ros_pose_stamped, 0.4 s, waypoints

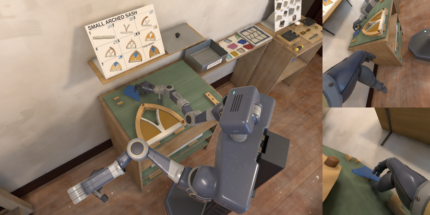R 720 -338 44, 71 19 -68, 66 16 73, 21, tips 15 29 124, 24 65 126, 6 66 125, -10 40 66, -22 39 59. L 520 341 140, -1 0 -100, -9 100 1, 96, tips 15 12 123, 21 -106 124, 4 -106 125, -13 -107 122, -28 -104 102. Base. Camera 144 538 1314, 23 -53 -81, -89 -45 4
right_pose: {position: {x: 0.7198, y: -0.3375, z: 0.0437}, orientation: {x: 0.564, y: 0.724, z: 0.316, w: 0.241}}
right_gripper: {position: 0.0211}
right_thumb: {thumb_x: 0.0147, thumb_y: 0.0291, thumb_z: 0.1244}
right_index: {index_x: 0.0239, index_y: 0.0650, index_z: 0.1255}
right_middle: {middle_x: 0.0062, middle_y: 0.0655, middle_z: 0.1249}
right_ring: {ring_x: -0.0100, ring_y: 0.0399, ring_z: 0.0662}
right_little: {little_x: -0.0217, little_y: 0.0390, little_z: 0.0594}
left_pose: {position: {x: 0.5203, y: 0.3410, z: 0.1399}, orientation: {x: 0.044, y: -0.999, z: -0.002, w: 0.003}}
left_gripper: {position: 0.0960}
left_thumb: {thumb_x: 0.0151, thumb_y: 0.0120, thumb_z: 0.1231}
left_index: {index_x: 0.0211, index_y: -0.1057, index_z: 0.1242}
left_middle: {middle_x: 0.0040, middle_y: -0.1062, middle_z: 0.1253}
left_ring: {ring_x: -0.0125, ring_y: -0.1069, ring_z: 0.1215}
left_little: {little_x: -0.0281, little_y: -0.1044, little_z: 0.1022}
base: {forward: 0.0000, left: 0.0000, turn_left: 0.000}

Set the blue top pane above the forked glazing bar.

right_pose: {position: {x: 0.7278, y: -0.3349, z: 0.0427}, orientation: {x: 0.564, y: 0.724, z: 0.315, w: 0.241}}
right_gripper: {position: 0.0228}
right_thumb: {thumb_x: 0.0148, thumb_y: 0.0274, thumb_z: 0.1243}
right_index: {index_x: 0.0239, index_y: 0.0649, index_z: 0.1255}
right_middle: {middle_x: 0.0062, middle_y: 0.0657, middle_z: 0.1250}
right_ring: {ring_x: -0.0100, ring_y: 0.0401, ring_z: 0.0657}
right_little: {little_x: -0.0214, little_y: 0.0393, little_z: 0.0590}
left_pose: {position: {x: 0.5207, y: 0.3409, z: 0.1397}, orientation: {x: 0.045, y: -0.999, z: -0.003, w: 0.003}}
base: {forward: 0.0000, left: -0.0002, turn_left: 0.000}
